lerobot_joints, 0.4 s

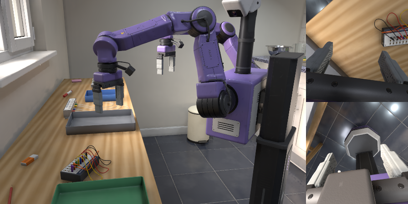R joints 144 11 68 83 107 111 -155, 423 10 236, 0 0 -100, 0 -100 0, 94. L joints 168 -10 -47 107 41 -86 -25, 366 466 181, 0 0 -100, -2 100 0, 94. Torso joints 570. Camera -269 1091 459, 56 -78 -29, -81 -58 0
{"right_j1.pos": 144.4, "right_j2.pos": 11.0, "right_j3.pos": 67.6, "right_j4.pos": 83.0, "right_j5.pos": 107.2, "right_j6.pos": 111.0, "right_j7.pos": -154.7, "right_grip.pos": 100, "left_j1.pos": 167.7, "left_j2.pos": -9.5, "left_j3.pos": -46.7, "left_j4.pos": 106.8, "left_j5.pos": 41.2, "left_j6.pos": -85.8, "left_j7.pos": -24.6, "left_grip.pos": 100, "t1.pos": 570.4}

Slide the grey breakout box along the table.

{"right_j1.pos": 144.4, "right_j2.pos": 10.9, "right_j3.pos": 67.6, "right_j4.pos": 82.9, "right_j5.pos": 107.2, "right_j6.pos": 111.1, "right_j7.pos": -154.7, "right_grip.pos": 100, "left_j1.pos": 156.6, "left_j2.pos": -1.0, "left_j3.pos": -56.1, "left_j4.pos": 98.6, "left_j5.pos": 44.7, "left_j6.pos": -82.6, "left_j7.pos": -27.8, "left_grip.pos": 100, "t1.pos": 570.1}
